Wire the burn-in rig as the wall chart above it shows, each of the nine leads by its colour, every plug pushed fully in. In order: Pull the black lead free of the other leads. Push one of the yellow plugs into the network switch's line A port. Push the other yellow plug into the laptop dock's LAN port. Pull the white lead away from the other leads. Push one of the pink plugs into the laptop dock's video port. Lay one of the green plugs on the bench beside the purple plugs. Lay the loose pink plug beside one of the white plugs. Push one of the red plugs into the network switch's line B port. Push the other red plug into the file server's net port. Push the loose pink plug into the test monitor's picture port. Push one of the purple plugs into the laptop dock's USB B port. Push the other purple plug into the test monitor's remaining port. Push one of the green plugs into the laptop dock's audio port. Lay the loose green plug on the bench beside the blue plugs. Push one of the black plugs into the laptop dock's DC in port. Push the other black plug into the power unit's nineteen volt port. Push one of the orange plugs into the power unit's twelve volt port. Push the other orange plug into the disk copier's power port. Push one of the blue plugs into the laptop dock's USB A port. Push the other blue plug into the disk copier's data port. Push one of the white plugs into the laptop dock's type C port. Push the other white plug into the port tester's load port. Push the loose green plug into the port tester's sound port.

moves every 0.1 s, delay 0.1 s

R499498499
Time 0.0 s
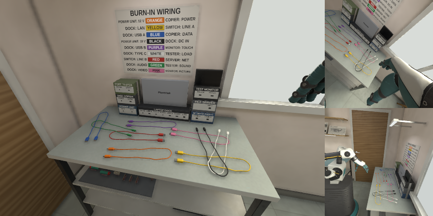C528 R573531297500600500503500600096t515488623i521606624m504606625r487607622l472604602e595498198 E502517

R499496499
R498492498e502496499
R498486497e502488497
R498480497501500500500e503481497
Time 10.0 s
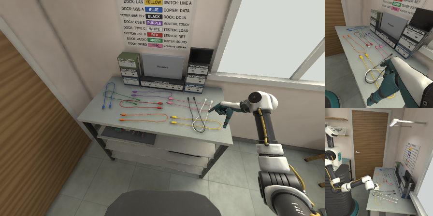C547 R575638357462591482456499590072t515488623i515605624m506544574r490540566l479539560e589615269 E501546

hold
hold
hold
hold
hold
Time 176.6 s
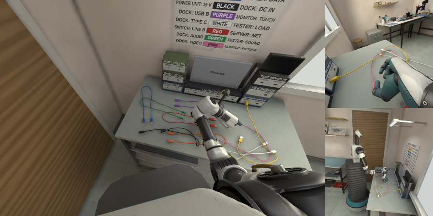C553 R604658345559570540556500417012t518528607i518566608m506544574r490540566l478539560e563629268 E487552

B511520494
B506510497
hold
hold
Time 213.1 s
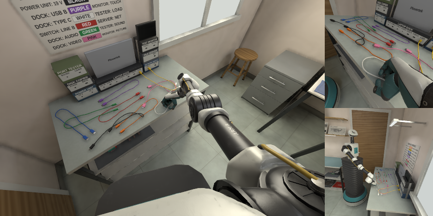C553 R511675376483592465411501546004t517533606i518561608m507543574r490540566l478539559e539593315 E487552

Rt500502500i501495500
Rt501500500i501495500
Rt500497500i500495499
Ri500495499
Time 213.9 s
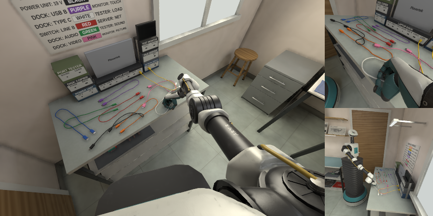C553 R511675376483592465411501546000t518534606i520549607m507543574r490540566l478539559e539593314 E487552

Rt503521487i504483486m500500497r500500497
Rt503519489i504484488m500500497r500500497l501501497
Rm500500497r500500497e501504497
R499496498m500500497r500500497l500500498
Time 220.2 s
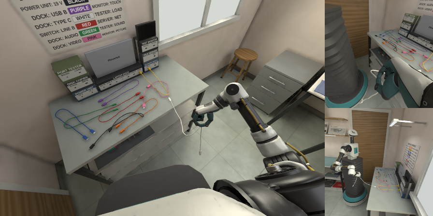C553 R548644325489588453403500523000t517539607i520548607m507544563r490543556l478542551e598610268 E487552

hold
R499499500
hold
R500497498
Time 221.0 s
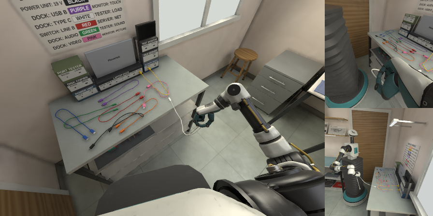C553 R549643324489588453403500523000t517539607i520548607m507544563r490543556l478542551e600608267 E487552

R501495495
R501496495
R501496495
R501495495
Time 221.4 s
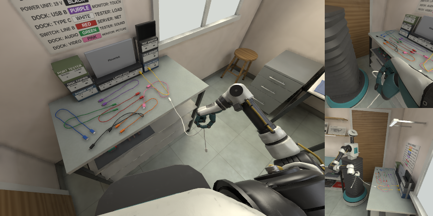C553 R550642322489588453403500523000t517539607i520548607m507544563r490543556l478542551e603605266 E487552

R501495495500499500500
R501496495
R501496495
R501496495
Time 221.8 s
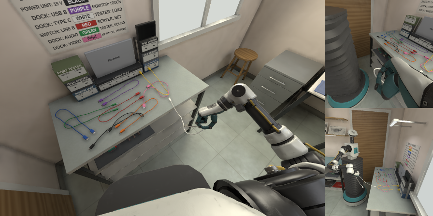C553 R550640320489588453402500522000t517539607i520548607m507544563r490543556l478542551e606602265 E487552

R501496495
R501495495
R501495495
R501496495
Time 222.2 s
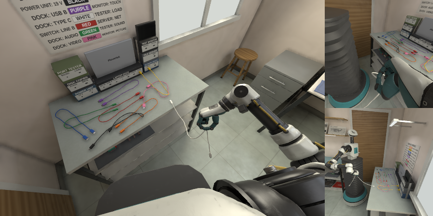C553 R551639318489588453402500522000t517539607i520548607m507544563r490543556l478542551e610598264 E487552

R501496495
R501496495
R501496495
R501495496
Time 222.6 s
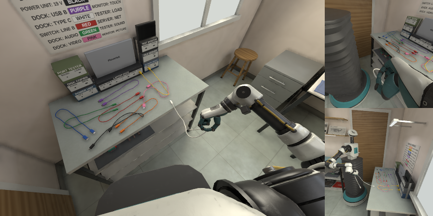C553 R552638315489588453402500522000t517539607i520548607m507544563r490543556l478542551e613593263 E487552

R501495496500499500500
R500496495
R501496495
R501496495
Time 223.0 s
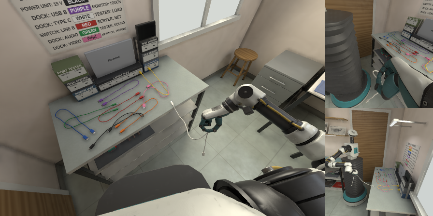C553 R553637314490588453402500521000t517539607i520548607m507544563r490543556l478542551e616588263 E487552

R501496495
R501495495
R501495495
R501496495
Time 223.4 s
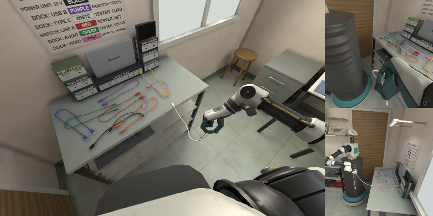C553 R554635312490588453402500521000t517539607i520548607m507544563r490543556l478542551e619580263 E487552

R501496496
R500496496
R500496495
R501495495500499500500
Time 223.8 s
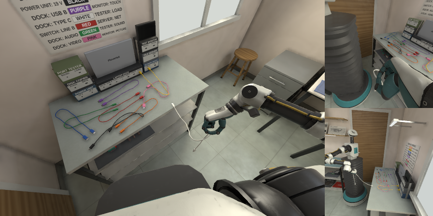C553 R555634310490588453402500521000t517539607i520548607m507544563r490543556l478542551e622571264 E487552

R501495495
R501496495
R502495495500500501500
R502495495
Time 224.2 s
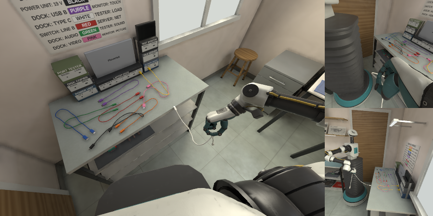C553 R556633307490588453402500520000t517539607i520548607m507544563r490543556l478542551e623559267 E487552

R500496496
R498497498500500499500
hold
hold
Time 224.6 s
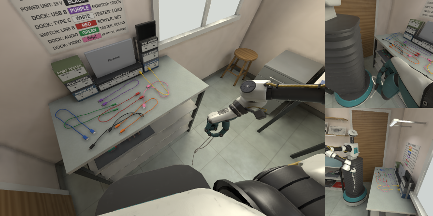C553 R556632306490588453402500520000t517539607i520548607m507544563r490543556l478542551e619540276 E487552

hold
hold
R499499500
hold
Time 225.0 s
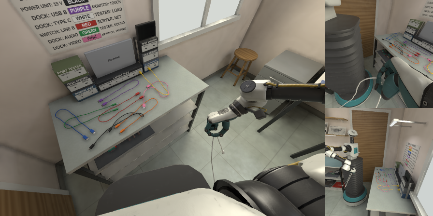C553 R556632306490588453402500520000t517539607i520548607m507544563r490543556l478542551e618539276 E487552

hold
hold
hold
hold
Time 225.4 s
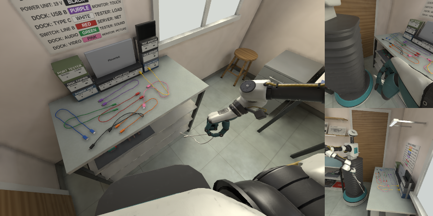C553 R556632306490588453402500520000t517539607i520548607m507544563r490543556l478542551e618539276 E487552

hold
hold
hold
hold
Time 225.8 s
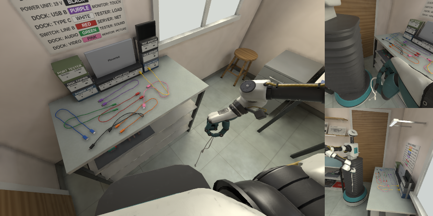C553 R556632306490588453402500520000t517539607i520548607m507544563r490543556l478542551e618539276 E487552

hold
hold
hold
hold
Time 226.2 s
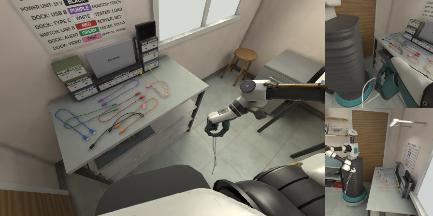C553 R556632306490588453402500520000t517539607i520548607m507544563r490543556l478542551e618539276 E487552

hold
hold
hold
hold
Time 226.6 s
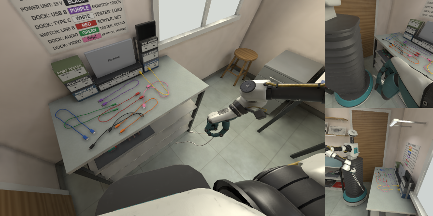C553 R556632306490588453402500520000t517539607i520548607m507544563r490543556l478542551e618539276 E487552

hold
hold
hold
hold
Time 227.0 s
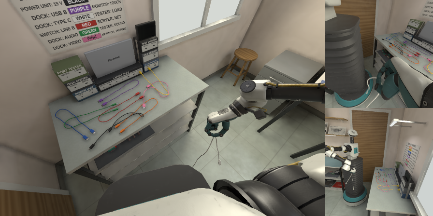C553 R556632306490588453402500520000t517539607i520548607m507544563r490543556l478542551e618539276 E487552

hold
hold
hold
hold
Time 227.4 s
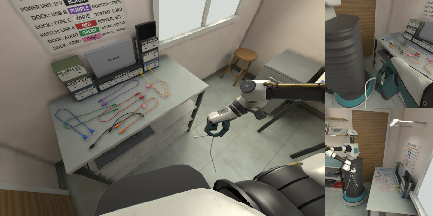C553 R556632306490588453402500520000t517539607i520548607m507544563r490543556l478542551e618539276 E487552

hold
hold
hold
hold
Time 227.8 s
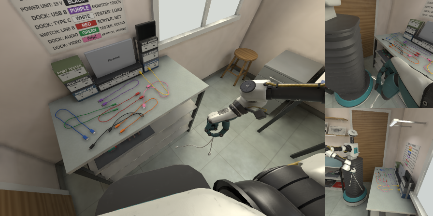C553 R556632306490588453402500520000t517539607i520548607m507544563r490543556l478542551e618539276 E487552

hold
hold
hold
hold
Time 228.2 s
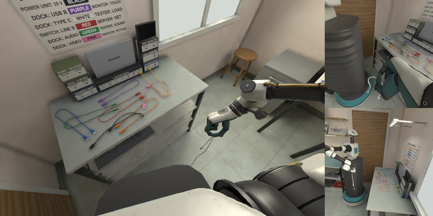C553 R556632306490588453402500520000t517539607i520548607m507544563r490543556l478542551e618539276 E487552

hold
hold
hold
hold
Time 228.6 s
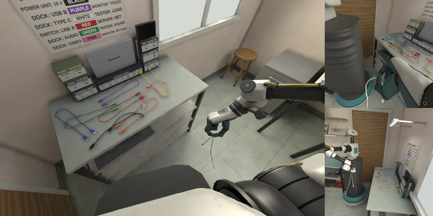C553 R556632306490588453402500520000t517539607i520548607m507544563r490543556l478542551e618539276 E487552

hold
hold
hold
hold
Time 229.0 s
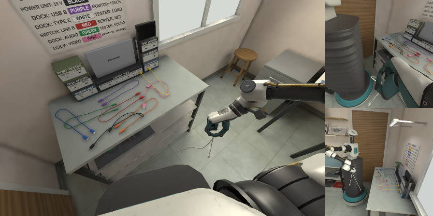C553 R556632306490588453402500520000t517539607i520548607m507544563r490543556l478542551e618539276 E487552

hold
hold
hold
hold
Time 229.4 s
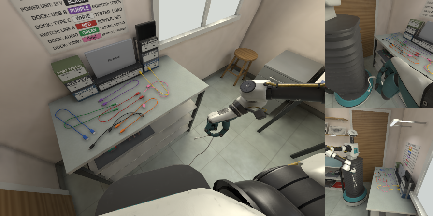C553 R556632306490588453402500520000t517539607i520548607m507544563r490543556l478542551e618539276 E487552

hold
hold
hold
hold
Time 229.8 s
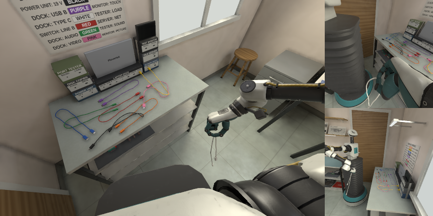C553 R556632306490588453402500520000t517539607i520548607m507544563r490543556l478542551e618539276 E487552

hold
hold
hold
hold
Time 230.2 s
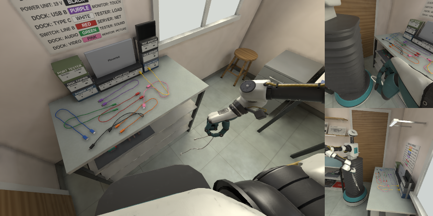C553 R556632306490588453402500520000t517539607i520548607m507544563r490543556l478542551e618539276 E487552

hold
hold
hold
hold
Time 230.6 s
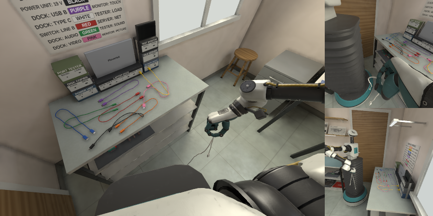C553 R556632306490588453402500520000t517539607i520548607m507544563r490543556l478542551e618539276 E487552

hold
hold
hold
hold
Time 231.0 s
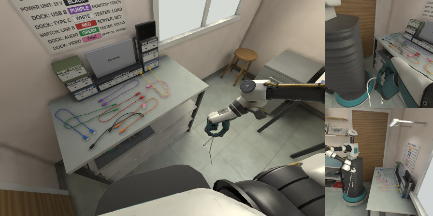C553 R556632306490588453402500520000t517539607i520548607m507544563r490543556l478542551e618539276 E487552

hold
hold
hold
hold
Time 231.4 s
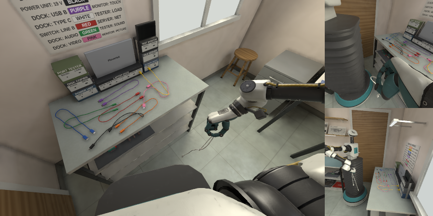C553 R556632306490588453402500520000t517539607i520548607m507544563r490543556l478542551e618539276 E487552

hold
hold
hold
hold
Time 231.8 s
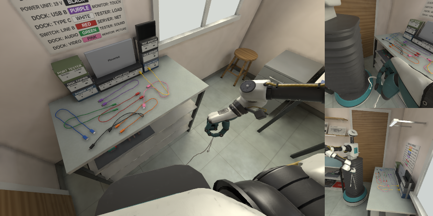C553 R556632306490588453402500520000t517539607i520548607m507544563r490543556l478542551e618539276 E487552

hold
hold
hold
hold
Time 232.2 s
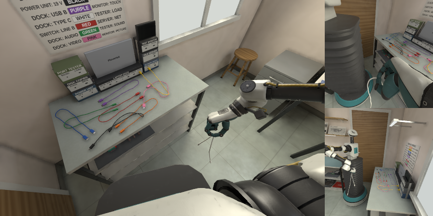C553 R556632306490588453402500520000t517539607i520548607m507544563r490543556l478542551e618539276 E487552

hold
hold
hold
hold
